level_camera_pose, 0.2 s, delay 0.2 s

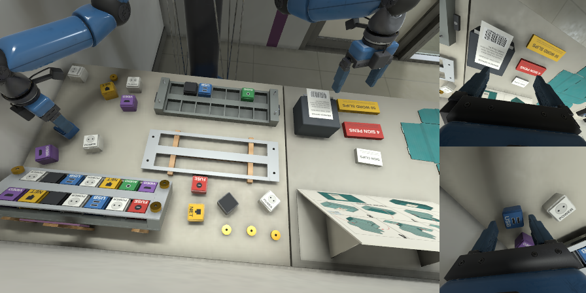R -446 583 328, 0 100 0, 86 0 -51, 66. L 415 473 418, 12 97 -22, 98 -8 18, 94. Base. Camera 644, 5 91 41, 100 -6 0
R388646332500600500586500449066 L604618354512597478598492518094 B500500500

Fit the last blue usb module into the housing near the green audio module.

R389652332500600500586500449033 L604618354512597478598491518094
